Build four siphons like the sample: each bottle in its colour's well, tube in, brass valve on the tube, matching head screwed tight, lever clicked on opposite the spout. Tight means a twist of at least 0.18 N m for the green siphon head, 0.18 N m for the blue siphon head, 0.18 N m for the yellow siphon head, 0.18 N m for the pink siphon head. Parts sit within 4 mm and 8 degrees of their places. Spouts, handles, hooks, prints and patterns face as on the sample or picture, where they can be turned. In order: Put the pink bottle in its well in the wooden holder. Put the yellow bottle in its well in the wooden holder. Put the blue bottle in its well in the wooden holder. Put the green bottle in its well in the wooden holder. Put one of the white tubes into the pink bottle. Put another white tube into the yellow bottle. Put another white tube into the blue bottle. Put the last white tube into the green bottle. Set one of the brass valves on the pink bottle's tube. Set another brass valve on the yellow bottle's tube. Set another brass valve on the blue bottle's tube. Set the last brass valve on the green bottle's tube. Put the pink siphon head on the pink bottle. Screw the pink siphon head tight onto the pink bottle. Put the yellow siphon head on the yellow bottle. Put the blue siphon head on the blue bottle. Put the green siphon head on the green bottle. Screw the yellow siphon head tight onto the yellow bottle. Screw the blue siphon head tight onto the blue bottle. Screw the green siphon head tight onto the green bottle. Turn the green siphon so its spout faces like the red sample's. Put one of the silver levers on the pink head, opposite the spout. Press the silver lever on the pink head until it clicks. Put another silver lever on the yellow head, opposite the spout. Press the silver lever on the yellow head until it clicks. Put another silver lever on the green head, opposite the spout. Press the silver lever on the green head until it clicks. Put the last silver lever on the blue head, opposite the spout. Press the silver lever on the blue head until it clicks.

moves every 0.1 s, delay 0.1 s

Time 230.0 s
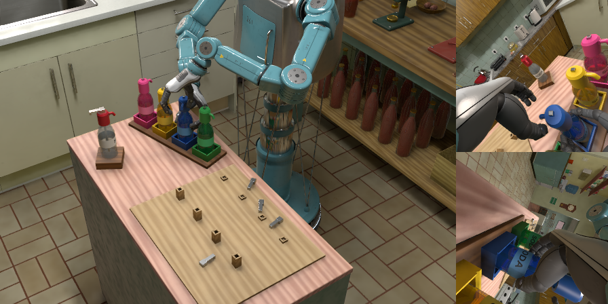C539 R466777636453542423585500448048t515510624i521574625m504572625e465752755 L461753625500600500590500543052t515487624i524420625m506420625e550721607

hold
L495501497
L488501495
L479501500
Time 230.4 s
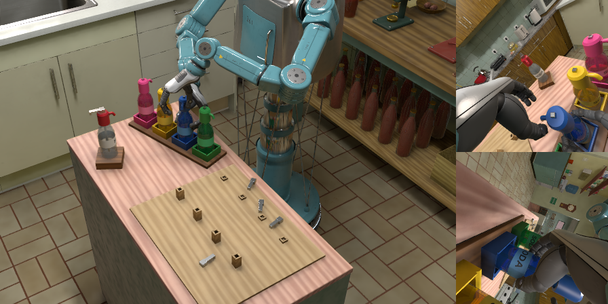C539 R466777636453542423585500448048t515510624i521574625m504572625e465752755 L460753624500600500591500543052t515487624i524420625m506420625e549721608

L473500507
R500500500 L475500520e474497513
L484500530
L500500534m500500501
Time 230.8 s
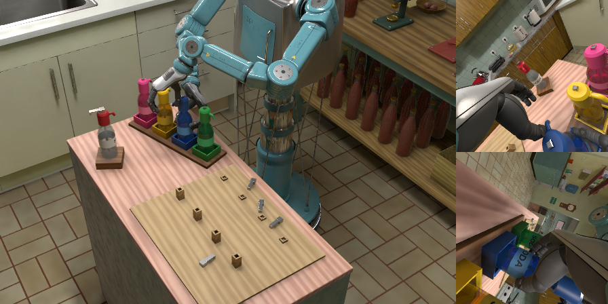C539 R466777636453542423585500448048t516510624i521573625m504571625e465752755 L450753630500600500591500542052t513487624i524420625m506420625e540720612

L515501532
L528501520t502501501
L535501506t502502501
L533501488
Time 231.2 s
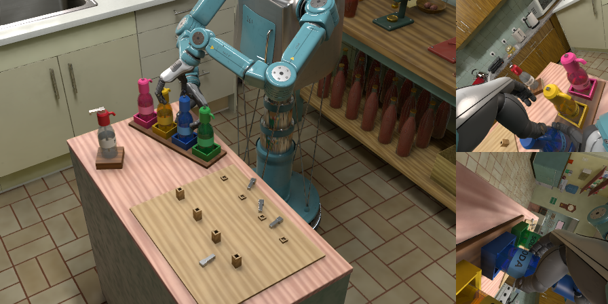C539 R466777636453542423585500448048t516510624i521573625m504572625e465752755 L458754640499600500591501542050t515484624i524420625m506420626e540722613

L525501474t500503500
L509501466
L493501465e508493494
L478501473t498502500e491492500
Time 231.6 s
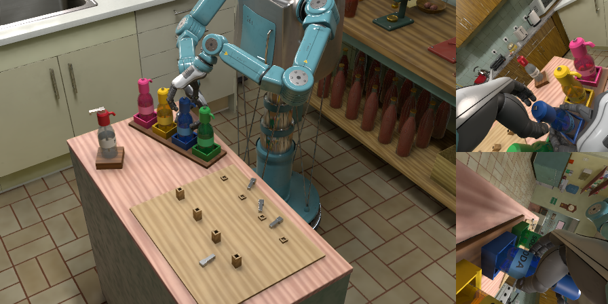C539 R466777635452542423585500448048t514510624i521573625m504573626e465752755 L465754629500600500590500543052t518487625i524420625m506420626e551722608

L468500485t497501500
L465500503
L469500519
L482500531t500497500
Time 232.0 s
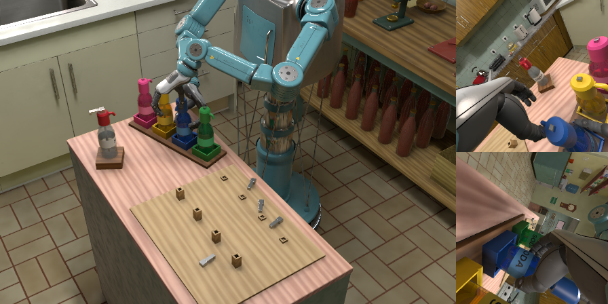C539 R465777636452542423585500447048t517510624i521573625m504571625e464752755 L452754626500600500591500543055t513490625i524420625m506420626e544720610

L498501537t502497500
L515501533t503498499
L528501523
L534501506t503502500
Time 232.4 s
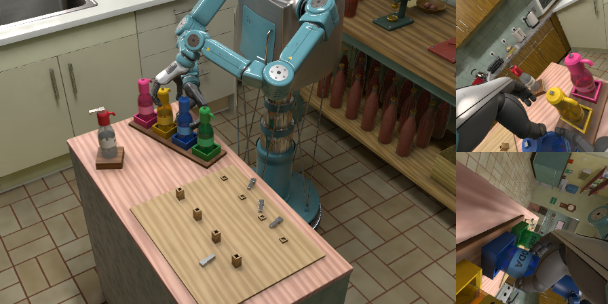C539 R466777636453542423585500448048t516510624i521573625m504572625e465753755 L454754639500600500591500542049t514484624i524420625m506420626e538722614

L534501489e530498484
L525501474t500504500
L512501467t499503500
L494501466t498503500
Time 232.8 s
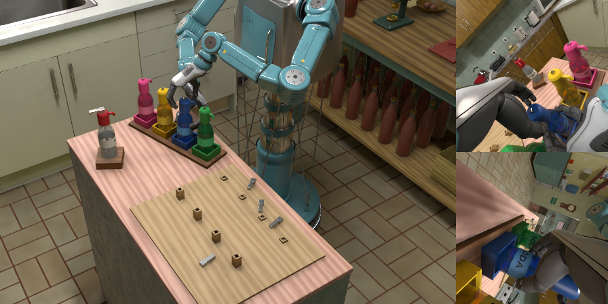C539 R466778636453542423585500448048t514510624i521573625m504572626e465752755 L466755633499600500590501543051t517485624i524420625m506420626e549722608

L479500471
L468500485t497501500
L464500502
L470500518t498498500
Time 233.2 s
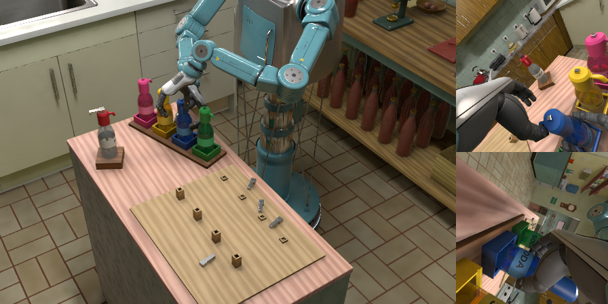C539 R465777635452542423585500448048t515510624i521573625m504572626e464752755 L456755624500600500590500543055t515490624i524420625m506420626e548721609

L480500530
L496500534t502497501
L510501531500499500500t504498501e497503503
L517502521e504502498
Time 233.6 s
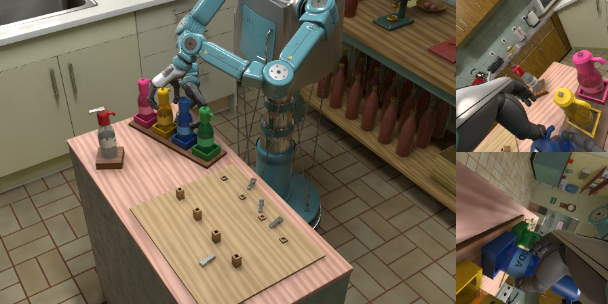C539 R466777636453542423585500448048t516510624i521573625m504571625e465752756 L450755636500600500591500543050t512485624i524420625m506420626e538722614

L516501511t503502500
L510500504t502503500
L504499501
L503491499t500504500
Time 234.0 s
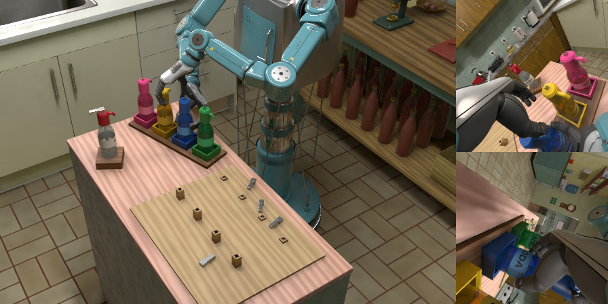C539 R466777636453542423585500448048t516510624i521573625m504572625e465752755 L456755640500600500590500543050t516484625i524420625m506420626e540723613

L506484497500499500500t499500500i500502501m500503500
L511484494500498500500t499496499m500502499
L514489493500497500500t499487499i499505500m500505499
L516499492t501479497i499509499m500509498
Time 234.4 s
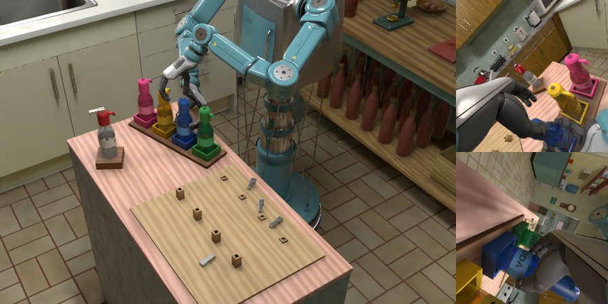C539 R466777636453542423585500448048t516510624i521573625m504572625e464752755 L458750639500600500590500544048t516485624i524421626m506422625e541721612

L515508493500498500500t499500501i500503500m500502501
L510515495t499502501i500504500m500503501
L504517498500499500500t499506501i501504500m500503501
L501515500500499499500t499504501i500505500m500505500
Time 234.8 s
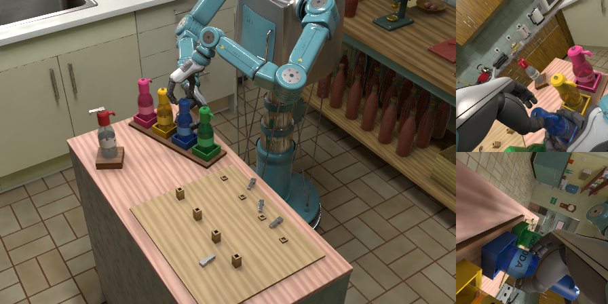C539 R466778636453542423585500448048t515510624i521573625m504572626e464752755 L464752636499600500588501547030t516473624i523428625m506427625e546722609

L500511499i500505500m500505500
Lt499503501i500505500m501500500
Li500501500m500501500
Lt500491498i499503499m500505498
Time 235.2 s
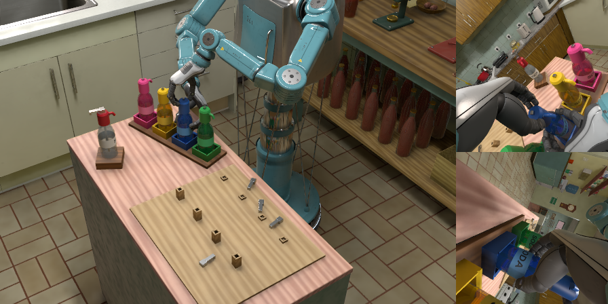C539 R466778636453542423585500448048t515510624i521573625m504572626e464752755 L464753636499600500588501548030t516477624i524433625m506430626e547723610

Lt502479495i499507498m500510497
L501502500500502500500t503473492i499511497m500512496
L500501500500514500500t502475492
L500501501500526500500t502475492i498512497m499513496
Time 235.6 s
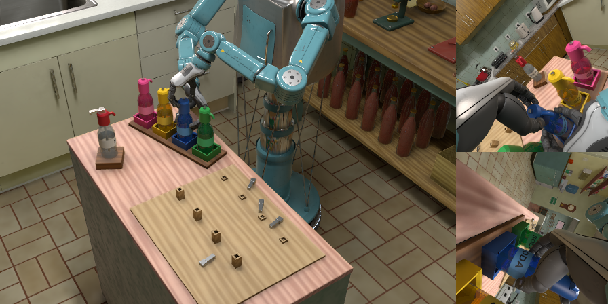C539 R466778636453542423585500448048t515510624i521573625m504572626e464752755 L464755636500600500589500545028t516475624i524433625m507431625e547723610

L501501500500532500500t501475492
L501501501500533500500i498513496
L500501501500531500500
L500501501501529500500t497476492e505492496
